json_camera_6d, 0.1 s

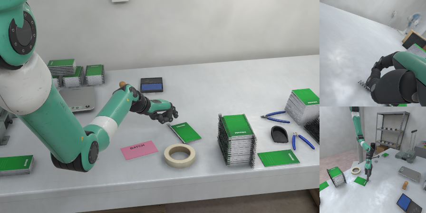R 13 80 1469, 18 78 61, 80 -47 36, 0, tips 45 96 117, 40 136 149, 8 50 80. Camera 857, -4 -86 -52
{"arm": {"position": [0.013, 0.080, 1.469], "rotation": [-0.566, -0.421, 0.709, 0.804, -0.471, 0.363], "gripper": 0.000, "thumb": [0.045, 0.096, 0.117], "index": [0.040, 0.136, 0.149], "middle": [0.008, 0.050, 0.080]}}

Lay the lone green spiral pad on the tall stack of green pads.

{"arm": {"position": [0.025, 0.064, 1.484], "rotation": [-0.476, -0.449, 0.756, 0.871, -0.361, 0.334], "gripper": 0.000, "thumb": [0.045, 0.096, 0.117], "index": [0.040, 0.136, 0.149], "middle": [0.008, 0.050, 0.080]}}
